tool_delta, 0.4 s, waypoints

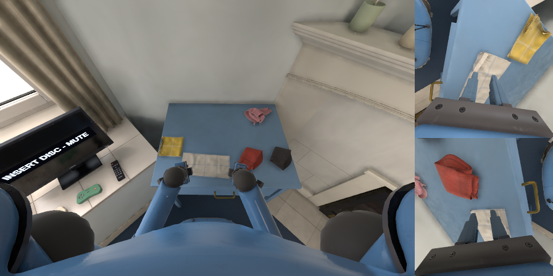R 142 729 290, 4 86 51, -20 51 -84, 30. L -108 734 294, 5 88 47, -18 -46 87, 28. Base. Head 0 56. Camera 987, 0 83 56, 100 0 0

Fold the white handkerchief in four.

R527467509492501514500 L475506504515501476503 B500500500
